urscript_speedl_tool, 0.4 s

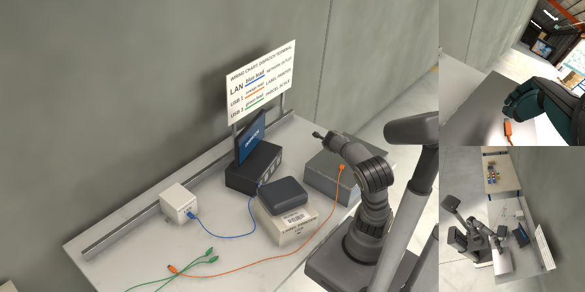R 429 1027 1180, -6 94 34, 82 -15 55, 3, tips 13 32 103, 18 46 105, 3 49 105. Base. Camera 1219, -3 64 77, 100 4 0

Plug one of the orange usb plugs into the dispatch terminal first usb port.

speedl(in_tool([0.013, -0.043, 0.002, 0.13, -0.39, -0.87]), a=5)
rq_move(229)
set_thumb([0.000, -0.001, 0.000])
set_index([0.000, 0.002, 0.000])
set_middle([0.000, 0.001, -0.001])
set_base([0.000, 0.000, 0.000])
